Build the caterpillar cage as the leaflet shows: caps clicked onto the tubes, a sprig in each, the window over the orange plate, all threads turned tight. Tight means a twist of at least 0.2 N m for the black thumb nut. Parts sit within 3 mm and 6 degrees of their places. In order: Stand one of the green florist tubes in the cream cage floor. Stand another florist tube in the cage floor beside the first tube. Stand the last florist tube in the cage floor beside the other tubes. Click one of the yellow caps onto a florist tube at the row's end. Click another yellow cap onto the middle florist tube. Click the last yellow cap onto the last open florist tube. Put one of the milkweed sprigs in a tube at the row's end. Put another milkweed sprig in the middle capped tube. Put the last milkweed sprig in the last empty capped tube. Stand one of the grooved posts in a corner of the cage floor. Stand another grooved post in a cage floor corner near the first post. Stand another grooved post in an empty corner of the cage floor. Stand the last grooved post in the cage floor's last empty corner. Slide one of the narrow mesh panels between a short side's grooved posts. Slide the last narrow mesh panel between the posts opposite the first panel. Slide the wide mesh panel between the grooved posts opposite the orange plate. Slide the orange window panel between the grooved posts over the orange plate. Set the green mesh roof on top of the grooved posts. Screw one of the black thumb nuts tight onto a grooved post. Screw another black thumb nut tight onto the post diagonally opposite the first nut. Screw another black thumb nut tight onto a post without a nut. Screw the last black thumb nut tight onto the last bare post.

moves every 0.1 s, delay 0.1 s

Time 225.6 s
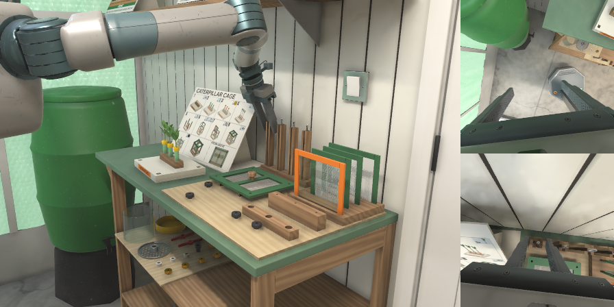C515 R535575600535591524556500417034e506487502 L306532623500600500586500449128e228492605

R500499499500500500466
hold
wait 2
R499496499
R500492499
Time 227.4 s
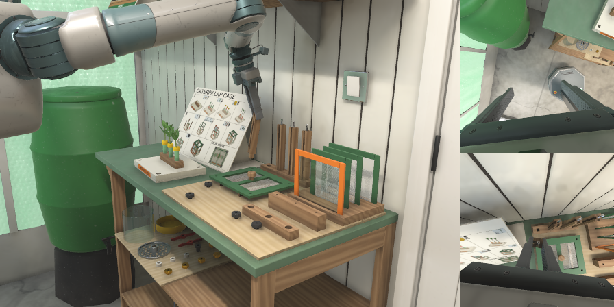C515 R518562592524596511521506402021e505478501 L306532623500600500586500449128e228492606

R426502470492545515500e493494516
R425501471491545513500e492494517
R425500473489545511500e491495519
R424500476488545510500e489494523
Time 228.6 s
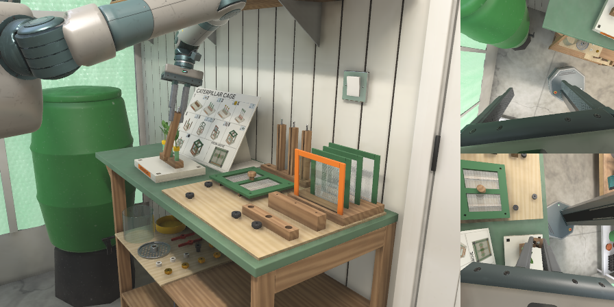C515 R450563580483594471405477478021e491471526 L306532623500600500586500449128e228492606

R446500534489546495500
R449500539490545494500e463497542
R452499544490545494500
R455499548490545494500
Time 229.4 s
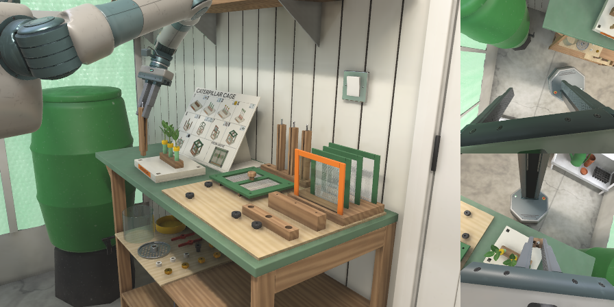C515 R419563607467591475430494571021e468471550 L306532623500600500586500449128e228492606

R485512524496520498500
R491516515498512499500
R496513507499507499500
hold
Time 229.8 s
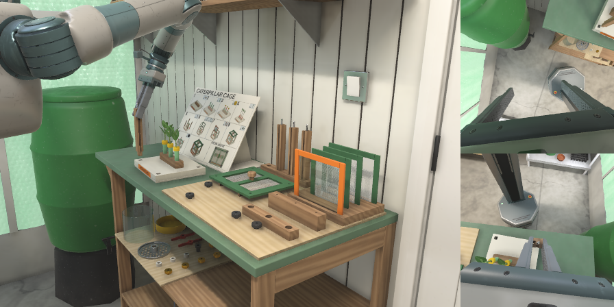C515 R414567615464590478447500585021e463474555 L306532623500600500586500449128e228492606

R500502499
hold
hold
hold
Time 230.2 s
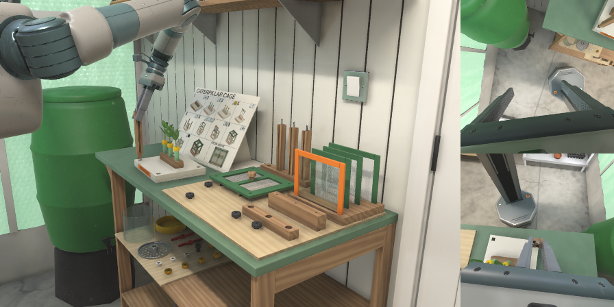C515 R413568616464591478449500586021e463475555 L306532623500600500586500449128e228492606

hold
hold
R501499498
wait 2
R501500498
R502501498
R502504498
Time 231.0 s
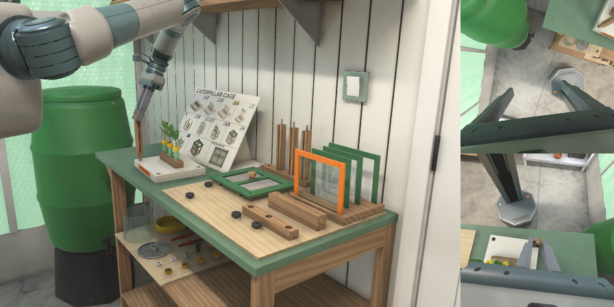C515 R414569616464591478449500586021e463475555 L306532623500600500586500449128e228492606

R502505499
R501506499
R500506499
R500507498
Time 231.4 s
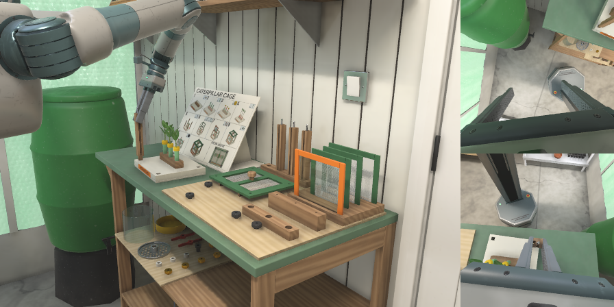C515 R414571616464591478449500586021e463476555 L306532623500600500586500449128e228492606

R500507498
R500507498
R501507498
R500506498
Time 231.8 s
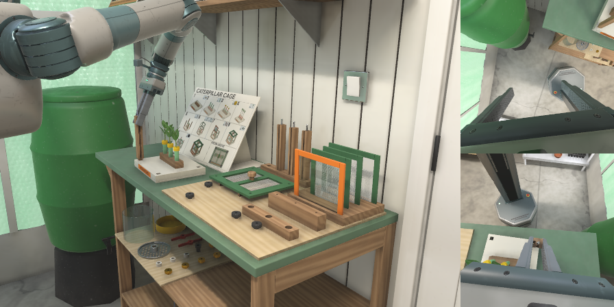C515 R414573616464591478449500586021e463478555 L306532623500600500586500449128e228492606

R500504498
hold
hold
hold
R501499498500500500524
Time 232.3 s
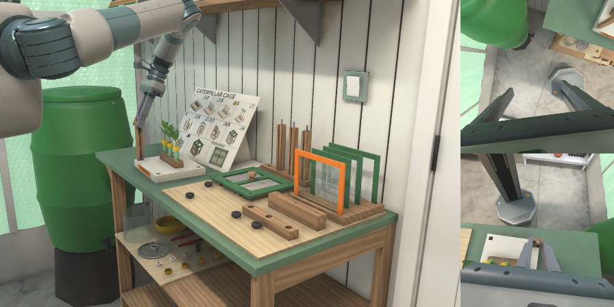C515 R414575616464591478449500586021e463478556 L306532623500600500586500449128e228492606

hold
hold
hold
hold
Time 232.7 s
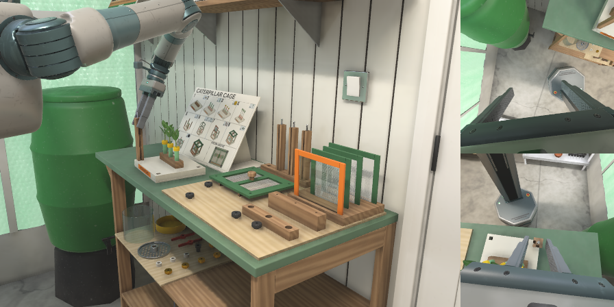C515 R414575616464591478449500586045e463478556 L306532623500600500586500449128e228492606

hold
R502487499
R504475500e497488499
R507463501e497481496
R510460500501500499500
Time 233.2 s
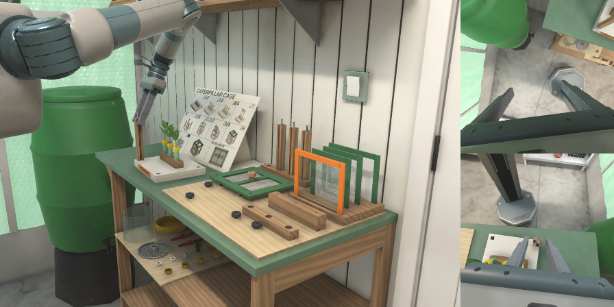C515 R415569616464591478449500586045e463475555 L306532623500600500586500449128e228492606

R519465498502500498500
R531474495503500496500
R547485490505499493500e523490479
R560494486507499490500e531492472
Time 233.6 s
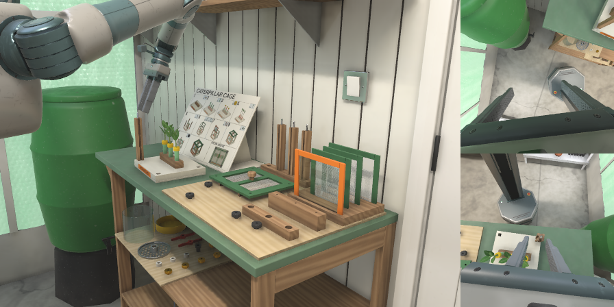C515 R423560615467593481449500586045e466468550 L306532623500600500586500449128e228492606

R569499482508499488500
R573502480509500488500e537496465
R574502478508499487500e535496463
R574501478508499487500e536501461
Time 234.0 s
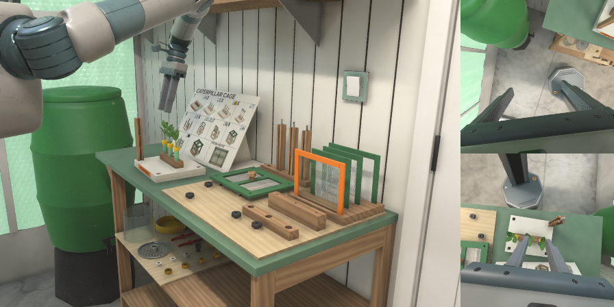C515 R446560610480597490448498586045e479466538 L306532623500600500586500449128e228492606

R575501477508499487500e534502461
R575501477508499487500e532503460
R575501477508499487500e532508459
R574501477508499486500e529509460
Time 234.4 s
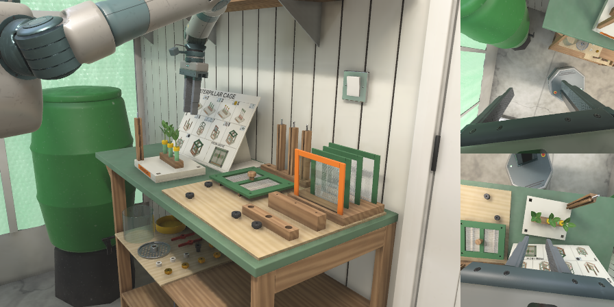C515 R470560603494600499447498585045e490466524 L306532623500600500586500449128e228492605

R574501477508500486500e527509460
R574502478508500487500e526513460
R575502478507499487500e524514460
R575503478507499487500e522516461
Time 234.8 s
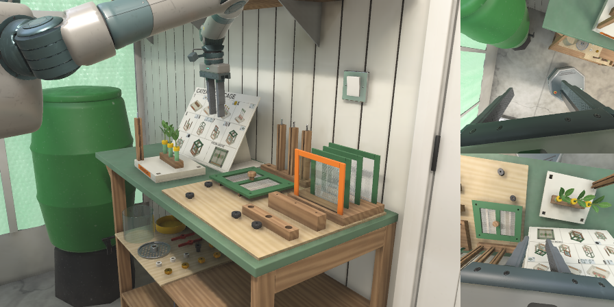C515 R494561597508599508446498584045e499469510 L306532623500600500586500449128e228492605

R575502478507499486500e522521459
R574501477508499486500
R573500477508499486500
R570499478508499487500
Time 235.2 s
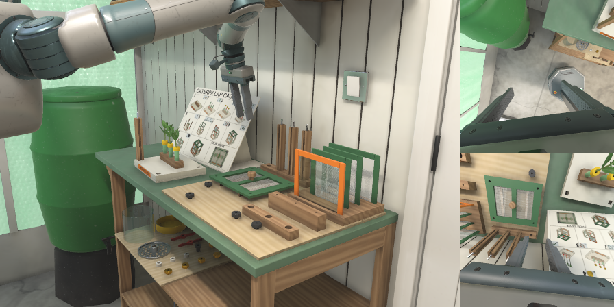C515 R518562590523596516445499583045e506475496 L306532623500600500586500449128e228492605

R562500481507500489500
R551503485506500491500
R539508491504500493500e507519487
R528511495e505519494
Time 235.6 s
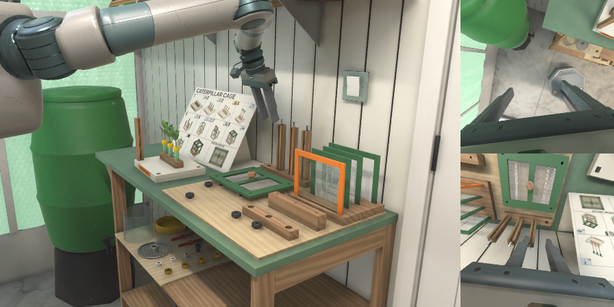C515 R536563585532592523444499583045e509479487 L306532623500600500586500449128e228492606

R517510498501500497500
hold
hold
hold
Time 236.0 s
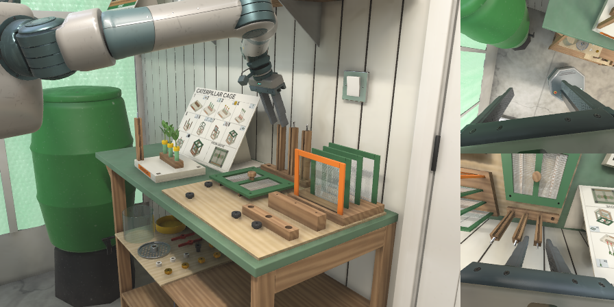C515 R541566585535591523444500583045e510483486 L306532623500600500586500449128e228492606

hold
hold
R499499500
R498499500
R498499500
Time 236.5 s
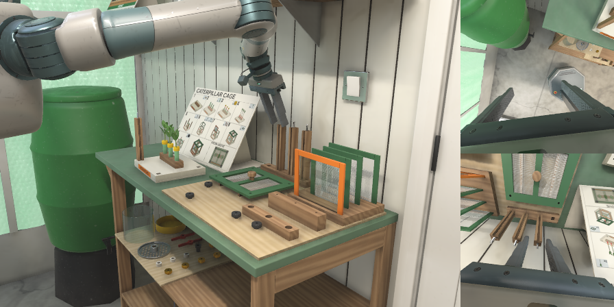C515 R541566585535591523444500583045e510483487 L306532623500600500586500449128e228492606

hold
hold
hold
R503508502
R506517504
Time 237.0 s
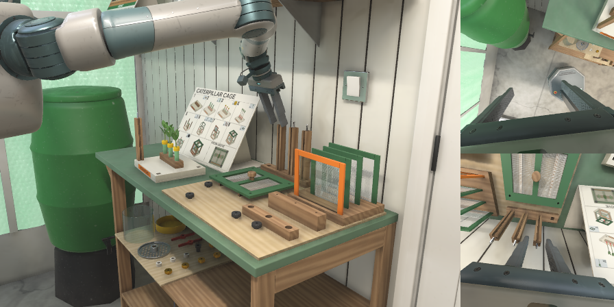C515 R540566585535591523444500583045e510483487 L306532623500600500586500449128e228492606

R509525506
R509525506
R507518504
hold
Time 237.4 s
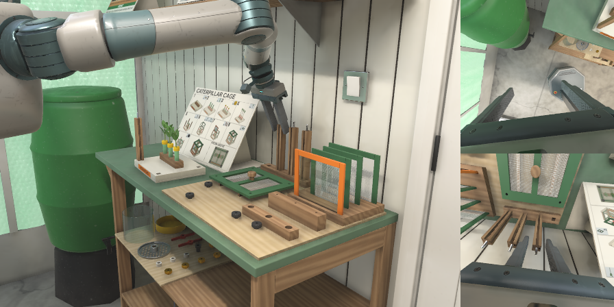C515 R543574588535591523444500583045e510487490 L306532623500600500586500449128e228492606

hold
R499499498501500499460
R499499498500500500460
R500499499500500500472
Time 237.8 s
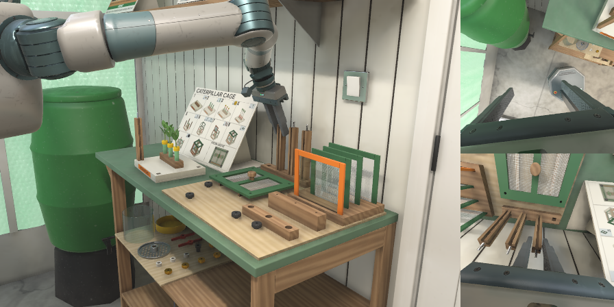C515 R543575588535591524444500583021e510488490 L306532623500600500586500449128e228492606

hold
hold
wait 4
R499495498
R499492499
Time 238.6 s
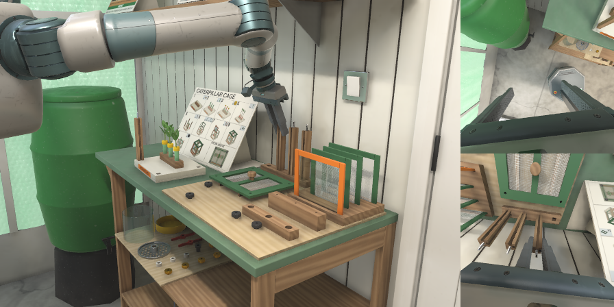C515 R544575588535591523444500583021e510488491 L306532623500600500586500449128e228492606

R499488499
R499487499
R500486499
R499485499
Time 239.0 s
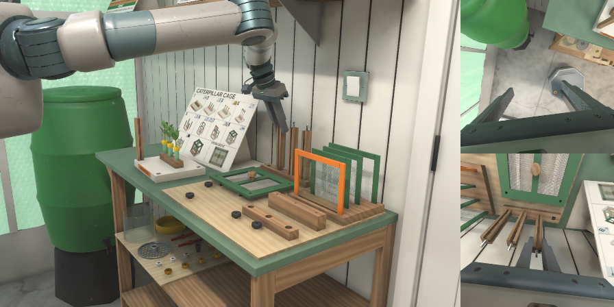C515 R544571588535591523444500583021e510486490 L306532623500600500586500449128e228492606

R497480499500499500500
R492476500498497501500e497487503
R481476503496493502500
R468480507493488504500
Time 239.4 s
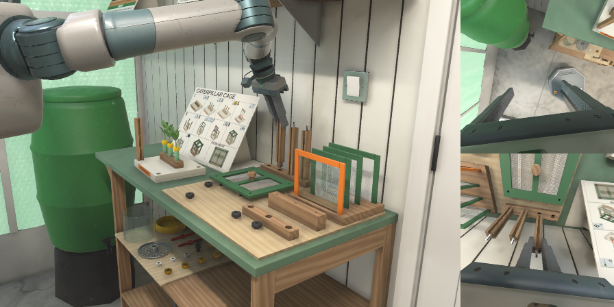C515 R543565588534591523443500582021e509483490 L306532623500600500586500449128e228492606

R451488511489481506500
R439494515488476507500
R431498519488472509500e490493532
R428499521489471509500
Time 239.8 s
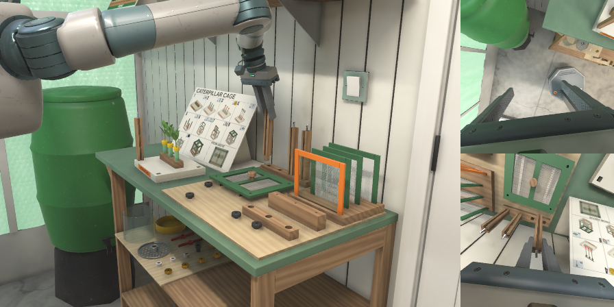C515 R527562592524595519427505568021e507480496 L306532623500600500586500449128e228492606

R427498524492470509500
R428497526494470509500
R430498529497470508500
R431499532500470508500
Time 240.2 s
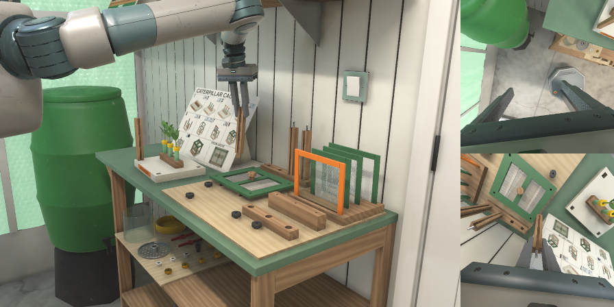C515 R504561600509598515408503540021e503479507 L306532623500600500586500449128e228492605

R433501535503470507500e487508533
R434502538506470506500e487509531
R436503540509470504500
R437503542511470503500
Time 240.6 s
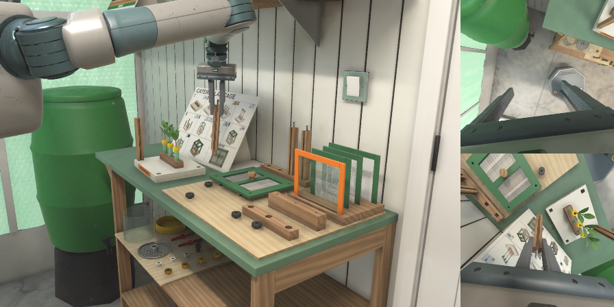C515 R482562612497598518400495507021e499482517 L306532623500600500586500449128e228492606

R438503543512470502500
R439502543513471501500
R443501540513473501500
R449500536513475500500e485514526
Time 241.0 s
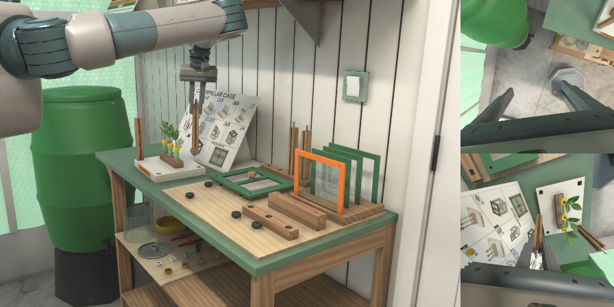C515 R462563626487595528404495474021e494487527 L306532623500600500586500449128e228492605

R458502528511480500500
R468505521509485500500
R479511513506490500500
R487515507
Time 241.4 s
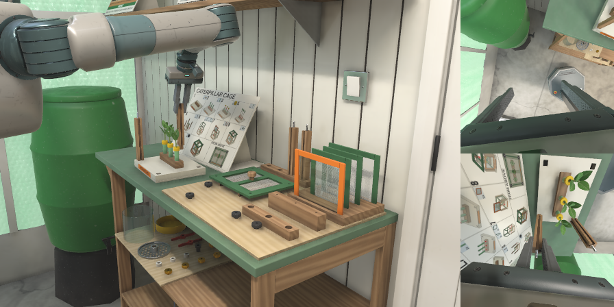C515 R449564635480592535412499453021e491490532 L306532623500600500586500449128e228492606

R494512503502496500500
hold
R499502499
hold
